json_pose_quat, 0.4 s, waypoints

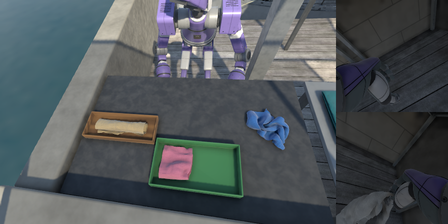R 390 -257 367, 4 -1 -100, 94 -33 4, 0, tips 17 44 122, 21 57 125, 5 55 125, -13 51 121. L 452 223 403, -9 -13 -99, -100 0 9, 39, tips 15 -20 124, 21 -74 125, 4 -74 125, -13 -74 122. Base. Camera 1181 40 1647, -51 -16 -85, -14 98 -11
{"right": {"position": [0.390, -0.257, 0.367], "rotation": [0.015, 0.815, 0.579, 0.011], "gripper": 0.000, "thumb": [0.017, 0.044, 0.122], "index": [0.021, 0.057, 0.125], "middle": [0.005, 0.055, 0.125], "ring": [-0.013, 0.051, 0.121]}, "left": {"position": [0.452, 0.223, 0.403], "rotation": [0.079, 0.706, -0.704, 0.017], "gripper": 0.039, "thumb": [0.015, -0.020, 0.124], "index": [0.021, -0.074, 0.125], "middle": [0.004, -0.074, 0.125], "ring": [-0.013, -0.074, 0.122]}, "base": [0.000, 0.000, 0.000]}

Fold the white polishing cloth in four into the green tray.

{"right": {"position": [0.390, -0.257, 0.371], "thumb": [0.019, 0.067, 0.110], "index": [0.020, 0.040, 0.118], "middle": [0.005, 0.047, 0.121]}, "left": {"position": [0.452, 0.223, 0.408]}}
